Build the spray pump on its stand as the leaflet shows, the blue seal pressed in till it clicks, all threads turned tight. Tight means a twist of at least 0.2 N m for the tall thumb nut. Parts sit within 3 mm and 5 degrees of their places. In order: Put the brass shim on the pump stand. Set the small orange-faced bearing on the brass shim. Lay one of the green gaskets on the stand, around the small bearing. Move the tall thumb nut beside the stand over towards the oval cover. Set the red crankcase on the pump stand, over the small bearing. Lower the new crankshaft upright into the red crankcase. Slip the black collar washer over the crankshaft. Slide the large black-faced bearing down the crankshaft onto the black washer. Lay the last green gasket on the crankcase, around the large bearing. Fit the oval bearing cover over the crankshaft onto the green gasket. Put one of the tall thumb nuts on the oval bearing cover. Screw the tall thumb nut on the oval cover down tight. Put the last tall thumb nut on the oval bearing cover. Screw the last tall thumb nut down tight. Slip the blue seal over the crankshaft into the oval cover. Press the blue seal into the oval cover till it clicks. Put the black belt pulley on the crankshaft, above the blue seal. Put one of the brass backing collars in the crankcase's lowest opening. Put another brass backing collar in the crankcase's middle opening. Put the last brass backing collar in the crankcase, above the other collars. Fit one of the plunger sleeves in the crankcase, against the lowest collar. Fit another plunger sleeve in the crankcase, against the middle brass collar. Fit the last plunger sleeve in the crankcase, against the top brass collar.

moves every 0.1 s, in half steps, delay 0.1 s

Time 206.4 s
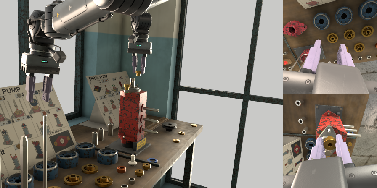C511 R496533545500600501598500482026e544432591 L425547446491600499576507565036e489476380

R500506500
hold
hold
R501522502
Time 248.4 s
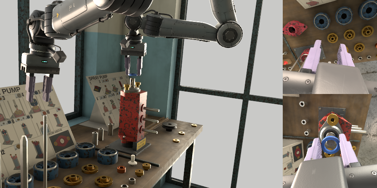C511 R492535537504598517598500481039e580486521 L425547446491600499576507565036e489476380

R500532500
R499542498
R500538500
R500526500498500501500
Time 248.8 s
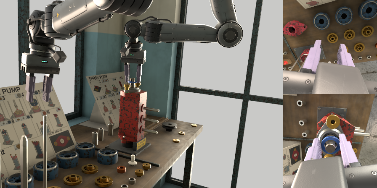C511 R492544537504598517598500481039e580486521 L425547446491600499576507565036e489476380

R500512500
hold
R500500500
hold
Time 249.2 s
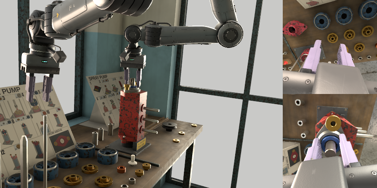C511 R492546537503599516598500481039e580486520 L425547446491600499576507565036e489476380

R500500500500500500510
R500500500500500500507
hold
hold
hold
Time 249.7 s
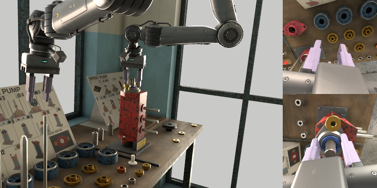C511 R492546537503599516598500481046e580486520 L425547446491600499576507565036e489476380

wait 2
R498492497493500500500
R497488495487500502500
R496492491481500504500
R499498491476500505500
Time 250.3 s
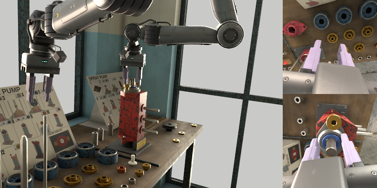C511 R491544536502600509598500481046e577488507 L425547446491600499576507565036e489476380

R501502494485500503500
R502502496496500501500
R502500503
R498500501500500500483
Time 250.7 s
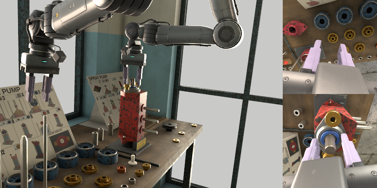C511 R491545535500600500598500481046e573488497 L425547446491600499576507565036e489476380

hold
hold
hold
hold
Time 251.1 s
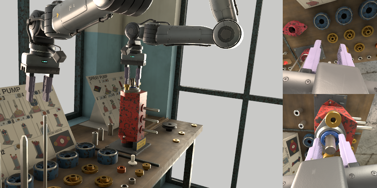C511 R491545535500600500598500481029e573489497 L425547446491600499576507565036e489476380

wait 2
R501506502
R503512500
R502510499
hold
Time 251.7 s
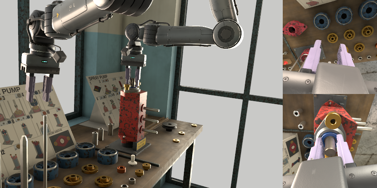C511 R491546535500600500598500481029e573488497 L425547446491600499576507565036e489476380

hold
R502510499
R503516498
R505522497
R507530495
R508536494
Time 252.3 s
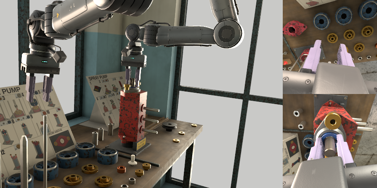C511 R491546535499600500598501481029e574488497 L425547447491600499576507565036e489476380

R510540493
R510542493
hold
hold
R505518497
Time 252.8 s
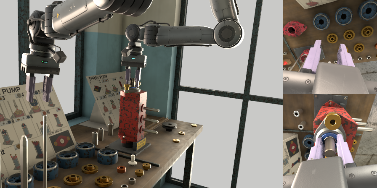C511 R491546535500600500598500481029e574488497 L425547447491600499576507565036e489476380

R502494499
R502460499
R501430504500502500500
R512438516500508500500
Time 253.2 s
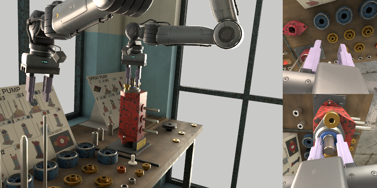C511 R492543535500600499598500481029e574489497 L425547446491600499576507565036e489476380

R526464533500516497540
R546498558499524496540
R559526581500530497540
R566548586499528498540
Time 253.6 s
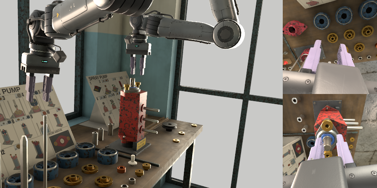C511 R499535545502600499594498467029e572488494 L425547447491600499576507565036e489476380

R566560586500524500540
R563566585502522499540
R562572584502520499528
R560574582503518500500
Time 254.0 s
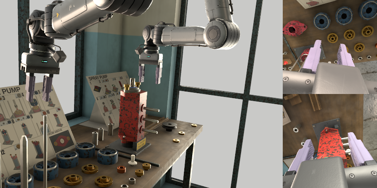C511 R513548564502600498587497450086e561490490 L425547446491600499576507565036e489476380

R558578579503516500500
R558580579503514500500
R555582578503514500500
R554584577503512500500
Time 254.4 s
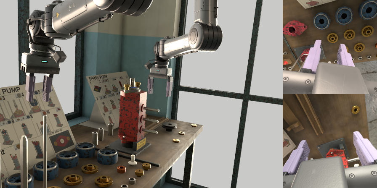C511 R525564579501600498581498441092e551492495 L425547446491600499576507565036e489476380

R555586574503510500500e481506577
R551586569e494502585
R547586563e500498590
R531576547
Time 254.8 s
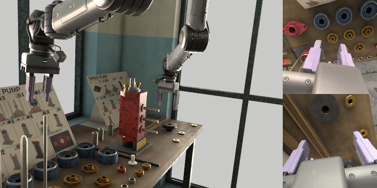C511 R537582594500600499576499435092e546494511 L425547446491600499576507565036e489476380

R520560528
R509532513
R503510505
hold
